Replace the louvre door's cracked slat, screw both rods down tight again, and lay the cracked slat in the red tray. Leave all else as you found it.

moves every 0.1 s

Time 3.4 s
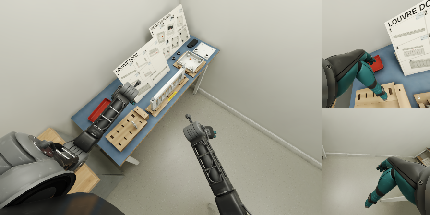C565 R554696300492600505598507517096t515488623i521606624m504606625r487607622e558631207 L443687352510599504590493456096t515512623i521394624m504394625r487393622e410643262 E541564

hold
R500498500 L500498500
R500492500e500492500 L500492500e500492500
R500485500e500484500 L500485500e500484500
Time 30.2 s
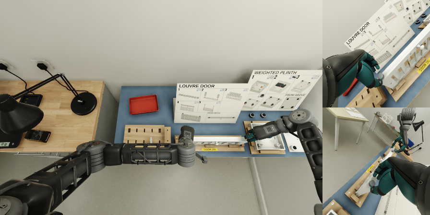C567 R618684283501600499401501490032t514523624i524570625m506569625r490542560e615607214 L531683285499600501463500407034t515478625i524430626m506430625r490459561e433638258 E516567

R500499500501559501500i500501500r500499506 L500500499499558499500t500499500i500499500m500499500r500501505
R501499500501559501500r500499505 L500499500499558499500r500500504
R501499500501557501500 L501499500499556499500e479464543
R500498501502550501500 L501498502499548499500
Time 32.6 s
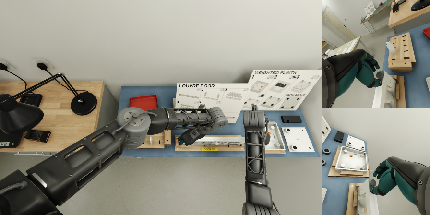C567 R618686284500600500585500448033t515523624i524571625m506570625r490541565e579639207 L532686284500600499586500552033t515477624i524429626m506429625r490460566e476604277 E516567

R499510500 L500510500501505500500
R500507500 L500507500
hold
hold
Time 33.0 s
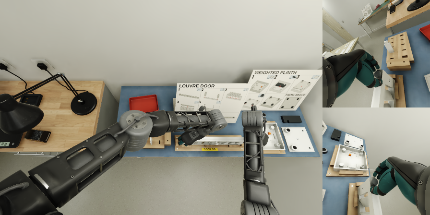C567 R618688284500600500584500446033t515523624i524571625m506570625r490541565e578639209 L532688284500600500587500550033t515477624i524429626m506429625r490460566e477605275 E516567

hold
R500500500500499500500t500505500i500495500m500495500 L500500500500499500500t500495500i500505500m500505500
Rt500510500 L501500500i500506500
R500500500500498500500t500505500i500494500m500495500 L501500500500498500500t500495500i499506500m500505500
R500500500500498500500t500504500i500494500m500495500 L500500500500498500500t500495500i499506500m500505500
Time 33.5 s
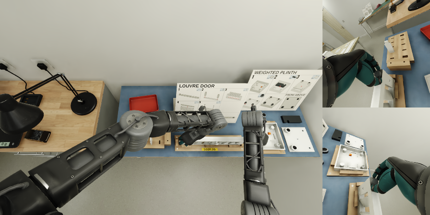C567 R618688284500600500585500447022t515529624i524566626m506566625r490541565e578639208 L532688284500600500586500551024t515473625i524434626m506434625r490460566e477605274 E516567

R500500500500496500500t500501500i500499500m500499500 L499500500500496500500t500496500m500505500
R500500500500493500500t501512497i499496498m500496498r500500499 L500500500500493500500t500496500i500503500
R500500499500486500500t503524491i498491496m500491495r500500497 L500500500500486500500t500492498i500504499m500503499
R500500498500478500500t503525490i498489496m499490495 L499500500500478500500t501484495i499508497m500506497r500500497
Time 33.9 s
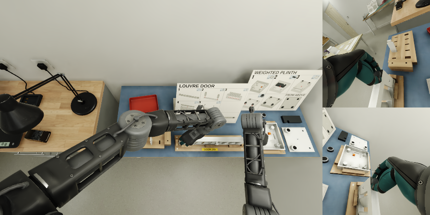C567 R618688284500600500589500455016t515532624i524562625m506563625r490541565e579639205 L532688284500600500581500558017t515470625i524438626m506438626r490460566e476606275 E516567

R501499499500474500500t503526489i498488496m499489495r500500497e517498472 L499501500500474500500t503483494i499509497m500508496
R502499499500473500500t503530486i498485495m499486494r500500497 L499500501500473500500t504485494i499507497r500500497
R502499500500473500500t502530486i498485494m500487494 L500500501500473500500t504484495i499508498m499509497r500500497
R502499500501473500500t501529487i498486495m500488495r500500497 L499500501500473500500
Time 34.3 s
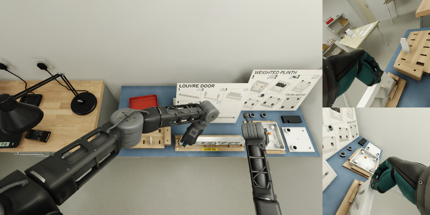C567 R617688284500600499600500496013t517534624i523562625m506561624r490541560e586638194 L532688285500600500550500587014t514468624i524440625m506439625r490459562e470609278 E516567

R502499500501473500500t500526488i498487495m500490495 L499500500500473500500t504481494i498509497m499509496r500500497
R502499499500473499500t500524490i498488496m500491496r500501497e521487476 L500500500500473500500t504481494r500499497e475506509
R502499500500473499500t499522491i499490496m500492496 L500500500500473500500t504484495i498507497m500507497
R502499500501473500500t498520492i499490497m500493497r500501498 L500500500500473500500t504486496i499506498m500506498r500499497
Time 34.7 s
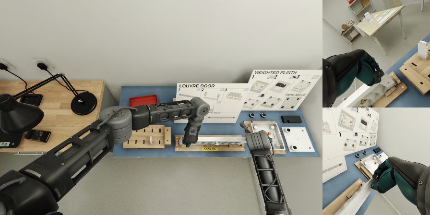C567 R617689284500600499593500536013t517533624i523562624m506561624r490542557e594633184 L531688285500600500512500599013t514468624i524440625m506440625r490459558e460612281 E516567

R502499500501473500500t498519492i499491497m500494497r500501499 L500500500500473500500r500499498
R502499500500473500500t498518493r500501499 L500500500500473500500m500506498
R502499500500473500500i498492497 L499500500500473500500t503487496r500499499
R503499500500473500500t499521492i498490497m500491497e525475488 L500500500500473499500t503487497
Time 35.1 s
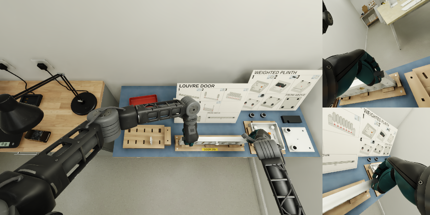C567 R617689284500600500572500569013t516533623i524562624m506562624r490543556e603626176 L532688285500600500472500596014t515469624i524440625m506439625r490458556e448616282 E516567

R502499500501473500500t500523491m499491496 L500500500500473499500t503488497m500505498e470507501
R502499501501473500500t500526490i498487496m499488496 L500500500500473500500i499506498
R502499501500473500500m499488495 L500500499500473500500t503489497
R502499501500473500500t500524490 L500500499500473500500t503490497m500504498
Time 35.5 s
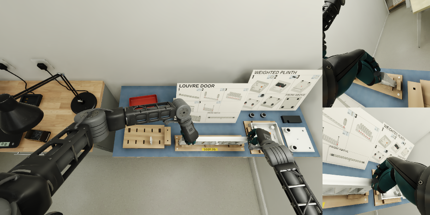C567 R617689283500600500539500592013t515533624i524561625m505561624r490543556e613615174 L532688284500600500437500577014t515469624i524440625m506439625r490457556e436619282 E516567

R502499500500473500500t500523491i498488496m500490496 L500500500500473500500i499505498
R501499500500473500500t499521492i498490496m500491496 L500500500500473499500t502491498i499505499
R501500501500473500500t499519493i498490497m500492497 L500500500500473499500t502490497
R502500501500473500500t499518494i499491497 L500500500500473500500t502488497i498507498m500505498
